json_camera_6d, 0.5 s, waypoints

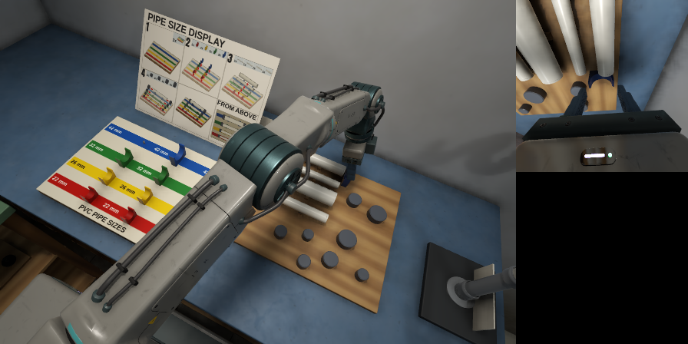R 269 -13 774, 18 65 74, 42 -73 54, 58. Base. Camera 1493, 9 -55 -83
{"arm": {"position": [0.269, -0.013, 0.774], "rotation": [-0.888, -0.216, 0.405, 0.422, -0.730, 0.537], "gripper": 0.058}, "base": [0.000, 0.000, 0.000]}

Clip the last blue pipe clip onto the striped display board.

{"arm": {"position": [0.265, 0.016, 0.817], "rotation": [-0.890, -0.213, 0.403, 0.418, -0.734, 0.535], "gripper": 0.058}, "base": [0.000, 0.000, 0.000]}
